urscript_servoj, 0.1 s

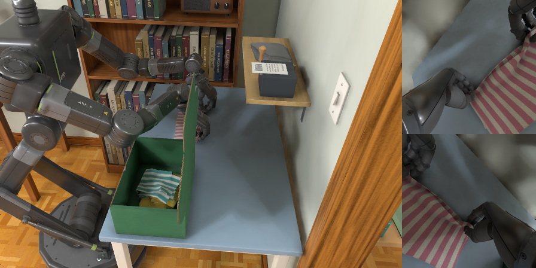R joints 59 0 -78 65 30 -74 66, 521 76 779, -16 0 -99, 99 2 -16, 0, tips 16 43 122, 21 57 125, 4 58 124, -12 53 121, -27 56 110. L joints 36 23 -20 74 33 -79 -6, 550 272 780, -24 7 -97, -93 28 25, 0, tips 17 -42 122, 21 -57 124, 4 -57 125, -12 -53 122, -28 -56 109. Torso joints 311. Base. Camera 526 -984 1623, 1 78 -62, 100 0 1
servoj([1.0310, -0.0030, -1.3578, 1.1422, 0.5234, -1.2947, 1.1594]) # right
rq_move(255) # right
set_thumb([0.016, 0.043, 0.122]) # right
set_index([0.021, 0.057, 0.125]) # right
set_middle([0.004, 0.058, 0.124]) # right
set_ring([-0.012, 0.053, 0.121]) # right
set_little([-0.027, 0.056, 0.110]) # right
servoj([0.6311, 0.4095, -0.3409, 1.2939, 0.5750, -1.3789, -0.1068]) # left
rq_move(255) # left
set_thumb([0.017, -0.042, 0.122]) # left
set_index([0.021, -0.057, 0.124]) # left
set_middle([0.004, -0.057, 0.125]) # left
set_ring([-0.012, -0.053, 0.122]) # left
set_little([-0.028, -0.056, 0.109]) # left
set_torso([0.311])
set_base([0.000, 0.000, 0.0000])

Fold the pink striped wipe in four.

servoj([1.0338, -0.0055, -1.3549, 1.1278, 0.5256, -1.2854, 1.1510]) # right
set_thumb([0.016, 0.049, 0.120]) # right
set_index([0.020, 0.052, 0.123]) # right
set_middle([0.004, 0.056, 0.124]) # right
servoj([0.6684, 0.3927, -0.3565, 1.2394, 0.5662, -1.3878, -0.1143]) # left
rq_move(254) # left
set_thumb([0.016, -0.047, 0.120]) # left
set_index([0.021, -0.052, 0.123]) # left
set_middle([0.004, -0.056, 0.124]) # left
